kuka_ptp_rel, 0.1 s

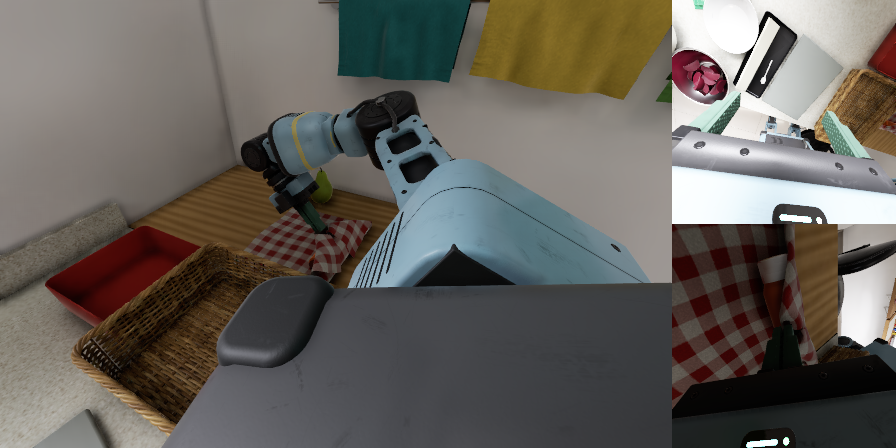R joints -45 109 42 70 107 -110 91, 323 -608 971, -64 9 -77, -76 12 64, 2. L joints 153 16 -95 60 124 -115 50, 483 123 1354, 0 0 -100, 0 -100 0, 110. Torso joints 458. Base. Head -72 36. Camera 109 -83 1389, 25 -77 -59, -95 -31 0

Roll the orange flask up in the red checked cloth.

R: PTP_REL {A1 -0.75, A2 1.11, A3 -0.66, A4 -1.26, A5 0.89, A6 0.65, A7 -0.67}
R: GRIP(0.0)
L: PTP_REL {A1 -0.29, A2 0.05, A3 -0.08, A4 0.18, A5 -0.02, A6 0.19, A7 0.03}
SET_torso({t1 1.2})
